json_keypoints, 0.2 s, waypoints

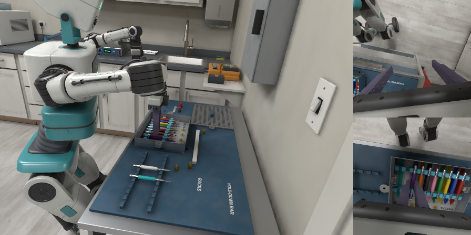R 388 -105 64, 0 0 -100, 35 93 0, 15. L 329 400 160, 0 0 -100, 0 100 0, 128. Base. Camera 246 -973 533, 23 88 -42, 97 -22 7
{"right": {"points": [387.5, -105.5, 183.7, 381.4, -121.2, 63.6, 393.8, -88.6, 63.7]}, "left": {"points": [329.6, 400.8, 279.7, 329.4, 474.4, 159.5, 329.5, 326.4, 159.9]}, "base": [0.0, 0.0, 0.000]}

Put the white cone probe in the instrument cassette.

{"right": {"points": [379.1, -138.0, 197.3, 372.3, -155.2, 77.2, 385.7, -119.8, 77.3]}, "left": {"points": [329.6, 400.4, 279.8, 329.4, 474.1, 159.7, 329.5, 326.1, 160.0]}, "base": [-0.1, 0.0, 0.000]}
